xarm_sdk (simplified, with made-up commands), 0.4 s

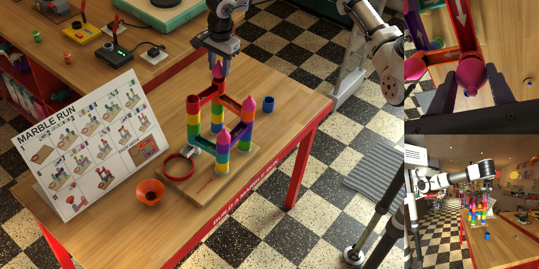R 745 39 300, 0 0 -100, 97 -23 0, 40. Base. Camera 317 968 1145, 31 -59 -74, -89 -46 0
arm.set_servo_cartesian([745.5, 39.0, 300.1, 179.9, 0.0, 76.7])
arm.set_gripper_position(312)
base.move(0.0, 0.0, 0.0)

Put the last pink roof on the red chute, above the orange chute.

arm.set_servo_cartesian([745.7, 38.9, 284.8, 179.9, 0.1, 76.7])
arm.set_gripper_position(238)
